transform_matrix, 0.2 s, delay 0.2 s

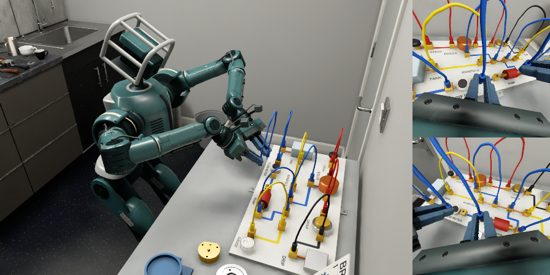R 557 -147 148, 73 28 -63, 46 -88 14, 12. L 563 -43 117, 75 -37 -55, -43 -90 2, 12. Base. Camera 747 -1079 844, -31 78 -54, 93 36 -2
right matrix: 0.508 0.461 0.728 0.557 0.390 -0.876 0.282 -0.147 0.768 0.141 -0.625 0.148; gripper: 0.012
left matrix: 0.502 -0.432 0.749 0.563 -0.222 -0.901 -0.372 -0.043 0.836 0.021 -0.549 0.117; gripper: 0.012
base: 0.000 0.000 0.000

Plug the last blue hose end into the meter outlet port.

right matrix: 0.499 0.491 0.714 0.589 0.292 -0.871 0.395 -0.143 0.816 0.011 -0.578 0.093; gripper: 0.000
left matrix: 0.515 -0.433 0.740 0.590 -0.239 -0.901 -0.361 -0.046 0.823 0.009 -0.568 0.090; gripper: 0.000
